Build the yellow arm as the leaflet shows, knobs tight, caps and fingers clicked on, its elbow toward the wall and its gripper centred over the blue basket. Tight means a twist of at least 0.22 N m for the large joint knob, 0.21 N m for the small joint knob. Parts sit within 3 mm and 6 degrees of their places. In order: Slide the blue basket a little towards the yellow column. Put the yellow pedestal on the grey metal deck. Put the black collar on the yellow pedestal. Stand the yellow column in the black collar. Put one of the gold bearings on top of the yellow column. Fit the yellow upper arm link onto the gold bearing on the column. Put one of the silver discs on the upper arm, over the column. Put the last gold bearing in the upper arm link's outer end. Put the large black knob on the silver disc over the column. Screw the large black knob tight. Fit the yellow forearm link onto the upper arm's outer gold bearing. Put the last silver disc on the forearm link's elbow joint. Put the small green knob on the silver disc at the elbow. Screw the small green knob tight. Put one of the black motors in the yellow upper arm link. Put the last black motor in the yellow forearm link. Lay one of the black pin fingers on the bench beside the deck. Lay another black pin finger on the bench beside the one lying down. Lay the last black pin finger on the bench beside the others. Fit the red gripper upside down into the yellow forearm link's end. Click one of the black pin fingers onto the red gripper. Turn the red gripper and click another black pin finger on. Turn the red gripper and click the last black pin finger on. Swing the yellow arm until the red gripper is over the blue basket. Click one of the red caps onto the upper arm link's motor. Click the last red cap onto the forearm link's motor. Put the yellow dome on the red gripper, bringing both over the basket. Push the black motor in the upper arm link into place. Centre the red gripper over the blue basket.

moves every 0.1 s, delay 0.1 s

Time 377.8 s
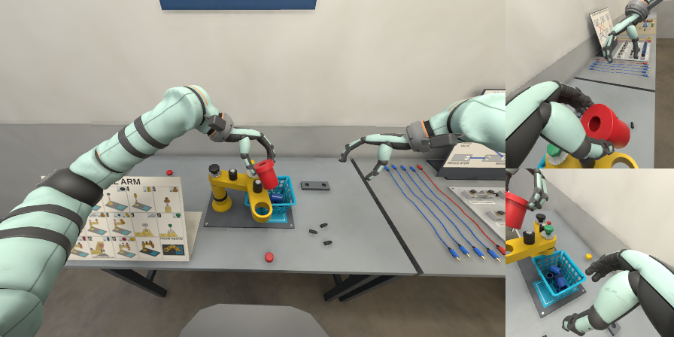C544 R567576327463591480453500588062t512502604i520577605m505577605e632538252 L507572325538582457427498432046t513490605i520432605m505432605e411568303 E502540

L501500492512512509500
L501500492511512509500
R499498499 L501500492511512508500
L500500491512512507500
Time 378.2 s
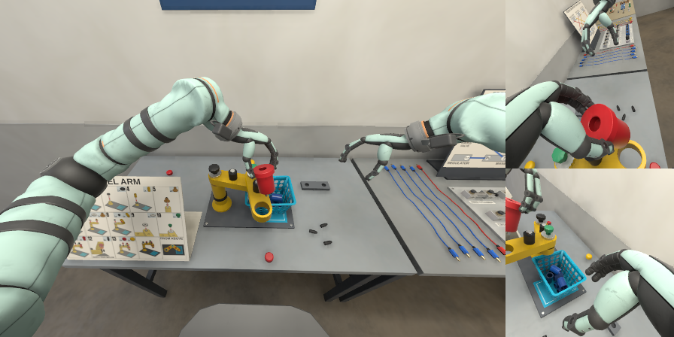C544 R567576327463591480453500588062t512502604i520577605m505577605e632538252 L507573323521591465417497444046t513490605i520432605m505432605e415563305 E502540

L500501490513512506500
L500501490513512506500
L500501490513511505500
L500503489513511505500
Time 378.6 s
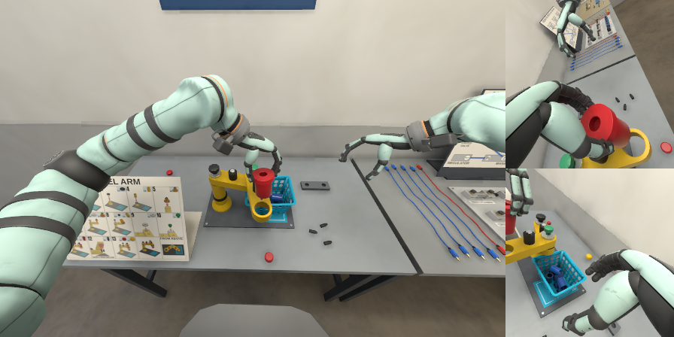C544 R567576327463591480453500588062t512502604i520577605m505577605e632538252 L507575320505598481409497460046t513490605i520432605m505432605e417560307 E502540

L500507488511510504500e505506501
L500511488509508503500e504512500
L499517492505505501500
L499519496
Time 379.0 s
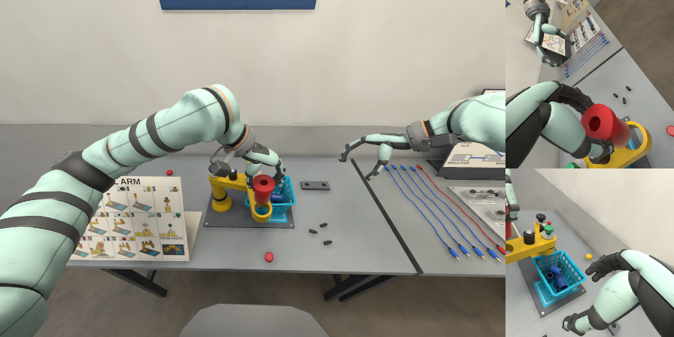C544 R567576327463591480453500588062t512502604i520577605m505577605e631538252 L508578316497600499403497474046t513490605i520432605m505432605e419562307 E502540

L499512498
L499503499
L499499499
hold
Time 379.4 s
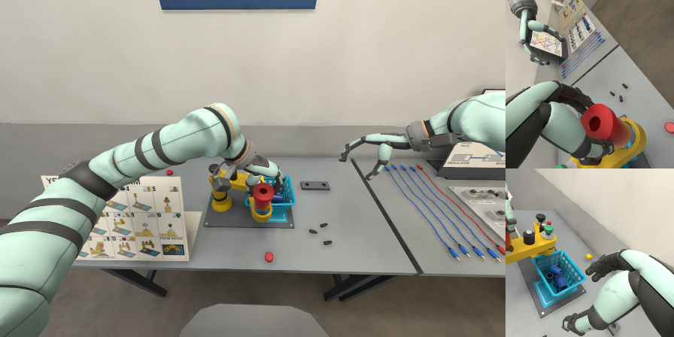C544 R567576327463591480453500588062t512502604i520577605m505577605e632538252 L508584314497600502403497477046t513490605i520432605m505432605e419567306 E502540

hold
hold
L498498499
L497498500
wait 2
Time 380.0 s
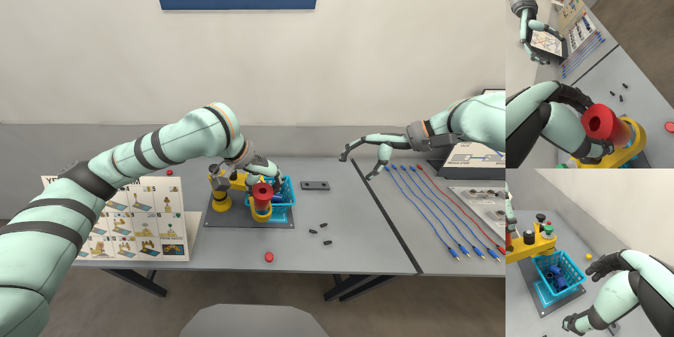C544 R567576327463591480453500588062t512502604i520577605m505577605e632538252 L507584315497600502403497477046t513490605i520432605m505432605e418567306 E502540

hold
L500505498
L501511498499500501500
L501511499
L500509499
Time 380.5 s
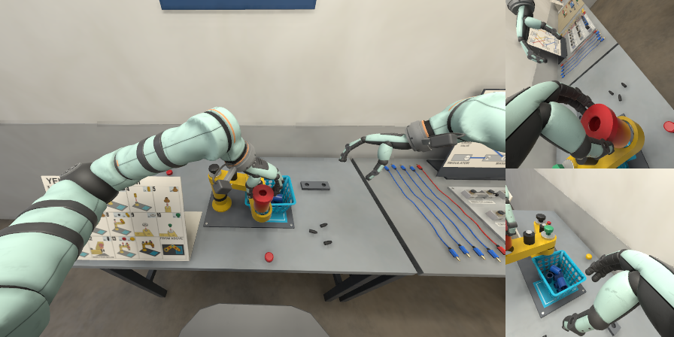C544 R567576327463591480453500588062t512502604i520577605m505577605e632538252 L508586315496600502403497477046t513490605i520432605m505432605e418568306 E502540

L498512499
L498516499
L498520499
L498521499
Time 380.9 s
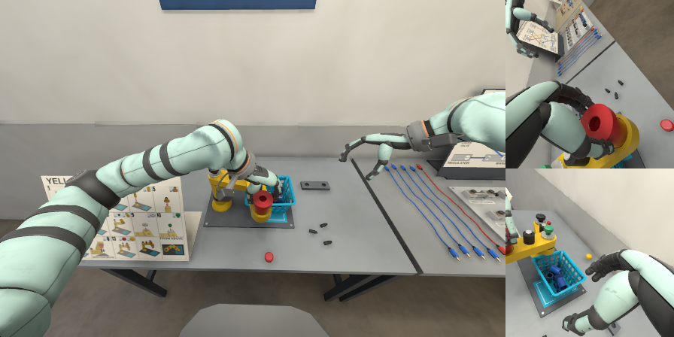C544 R567576327463591480453500588062t512502604i520577605m505577605e631538252 L508593315496600501403496477046t513490605i520432605m505432605e418573304 E502540

L499515499
L499509499e501511496
hold
Lt502472493i498515497m500511498
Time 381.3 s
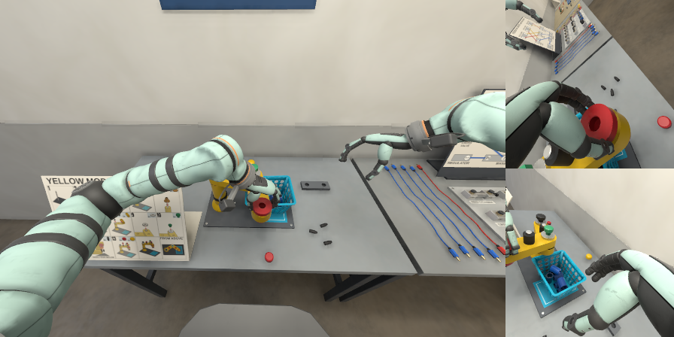C544 R567576327463591480453500588062t512502604i520577605m505577605e632538252 L508601315496600501403496477046t513490605i520432605m506432605e418579302 E502540

Lt502470493i498516497m500512498
Lt502469492
R498500499t500505500i500497500m500497500 Lm500513498
R495511498501502499500t500510500i500491500m500492500 Lt503469492
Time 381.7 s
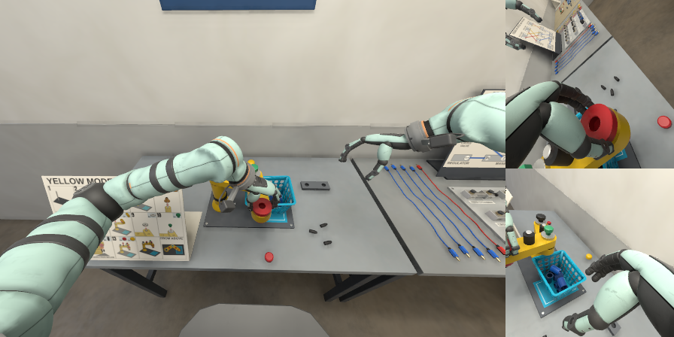C544 R567576327463591480453500588062t512502604i520577605m505577605e632538252 L508601315496600501403496477045t513490605i520432605m505432605e418579302 E502540

R493525497502506497500t500514500i500488500m500488500 L499499499
R493536497502510494500t500512500i500488500m500488500 Lt502471493
R492543496503513492500t500510500i500489500m500488500 Lt502473494i498515498m500512498
R492543495503515492500t501507499i500496499m500497499
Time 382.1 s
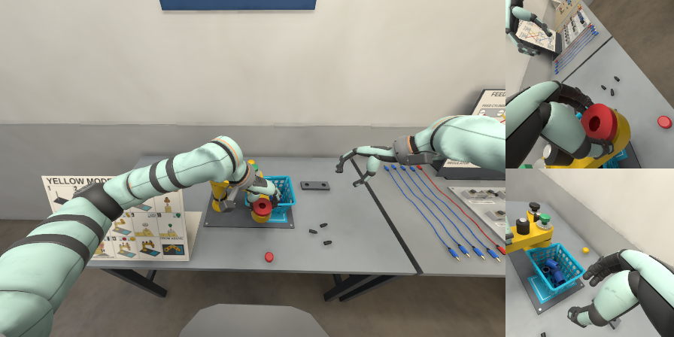C544 R566584327465592484458500591041t512513604i520567605m505567605e632540253 L508601315496600501403496477045t513490605i520432605m505432605e418579302 E502540

R493540495503515492500t500498500i500499500m500499500 Lt502475495i498514498m500511498
R493538495503515491500t500501500i500498500m500498500
R494537496502515491500t501510498i499494499m500493498 Li499514498
R495537496502516490500t500500501i500499500m500498500e493527521
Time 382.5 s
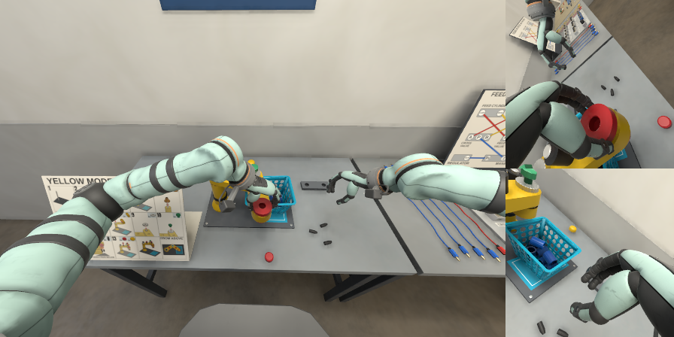C544 R563606325475597495482501598029t513519604i520560605m505560605e632546257 L508601315496600501403496477046t513490605i519431605m505432605e418579302 E502540

R495537495501516490500t500503500i500498500m500498500e490530523
R495539495501516491500t501513497i499493499m500494499e488534523
R495542495500516491500t500499500i500500501m500501500e485539523
R496544496499515490500m500503501
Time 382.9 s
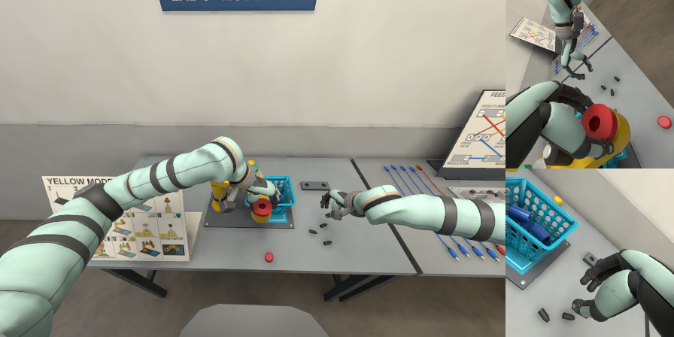C544 R561622324486599499502501600021t513523604i520556605m505556605e628559266 L508601315496600501403496477046t513490605i520431605m505432605e418580302 E502540

R496545497499513491500i501504501
R497537497500509494500
R499526498500504497500
R500513498
